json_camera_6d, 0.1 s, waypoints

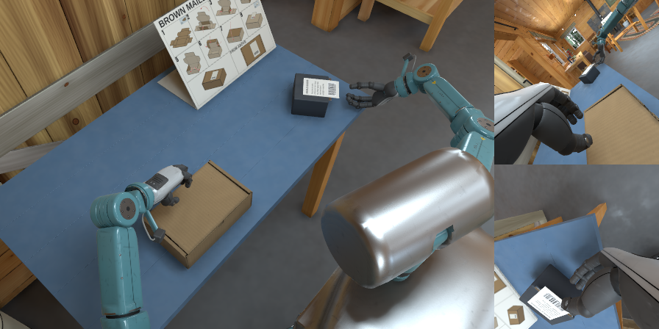R 336 -232 1306, -99 -14 6, -3 57 82, 27, tips 15 27 125, 21 69 126, 4 69 126. L -160 64 980, 14 30 94, -49 85 -19, 30, tips 15 -25 124, 21 -69 125, 4 -69 125. Base. Camera 1823, 3 -57 -82
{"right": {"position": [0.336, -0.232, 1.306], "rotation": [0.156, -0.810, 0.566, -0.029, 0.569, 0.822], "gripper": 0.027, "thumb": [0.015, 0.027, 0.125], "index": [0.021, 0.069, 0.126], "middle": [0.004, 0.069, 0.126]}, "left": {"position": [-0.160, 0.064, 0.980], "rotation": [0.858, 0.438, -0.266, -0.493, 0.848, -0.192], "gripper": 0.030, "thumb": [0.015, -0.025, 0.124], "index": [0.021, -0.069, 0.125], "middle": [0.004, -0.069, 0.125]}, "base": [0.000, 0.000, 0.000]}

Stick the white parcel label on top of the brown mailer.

{"right": {"position": [0.316, -0.233, 1.306], "rotation": [0.159, -0.807, 0.569, -0.032, 0.572, 0.820], "gripper": 0.018, "thumb": [0.015, 0.032, 0.125], "index": [0.021, 0.063, 0.126], "middle": [0.004, 0.063, 0.126]}, "left": {"position": [-0.159, 0.065, 0.981], "rotation": [0.858, 0.438, -0.267, -0.493, 0.848, -0.193], "gripper": 0.030, "thumb": [0.016, -0.025, 0.124], "index": [0.021, -0.069, 0.125], "middle": [0.004, -0.070, 0.125]}, "base": [0.001, -0.001, 0.000]}
